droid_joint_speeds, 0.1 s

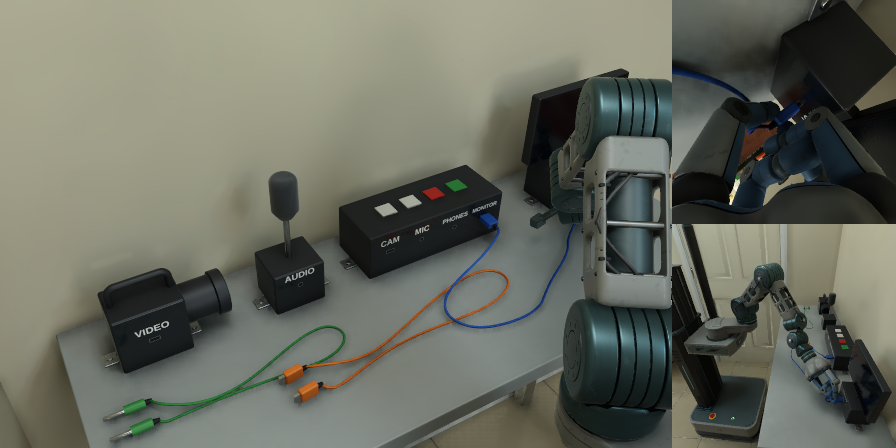R joints -11 44 40 112 20 -33 19, 662 -365 59, 57 -70 -43, 28 -33 90, 3, tips 0 -20 160, -15 0 130, 0 2 149, 23 0 97. Torso joints 512. Base. Camera -99 525 785, 72 -34 -60, -44 -90 -2

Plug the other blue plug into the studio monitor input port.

[0.02, -0.02, 0.02, -0.04, -0.01, 0.02, -0.01, 1.00, 0.000, 0.000, 0.000, 0.000, 0.000, 0.000, 0.000, 0.000, 0.000, 0.000, 0.000, 0.000, 0.000, 0.000, 0.000, 0.00]
